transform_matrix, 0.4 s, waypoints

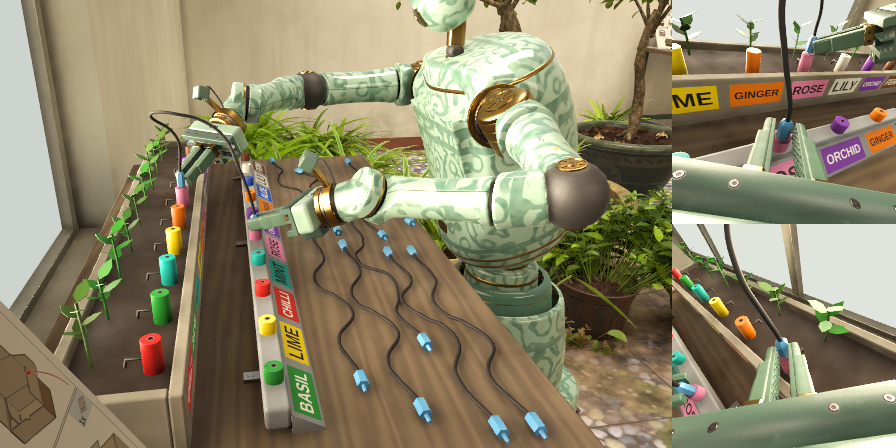R 728 169 119, 56 67 -49, 77 -64 0, 12. L 606 287 68, 82 -47 -33, -50 -87 0, 20. Base. Camera 647 1224 437, -17 -91 -37, -98 18 1
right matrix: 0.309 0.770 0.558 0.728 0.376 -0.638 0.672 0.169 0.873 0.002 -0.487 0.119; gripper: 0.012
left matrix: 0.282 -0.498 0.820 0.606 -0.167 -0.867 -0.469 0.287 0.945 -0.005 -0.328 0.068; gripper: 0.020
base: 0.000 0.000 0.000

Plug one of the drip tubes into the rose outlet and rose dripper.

right matrix: 0.297 0.771 0.563 0.727 0.361 -0.636 0.682 0.169 0.884 0.001 -0.467 0.124; gripper: 0.000
left matrix: 0.281 -0.498 0.820 0.605 -0.167 -0.867 -0.469 0.287 0.945 -0.005 -0.327 0.068
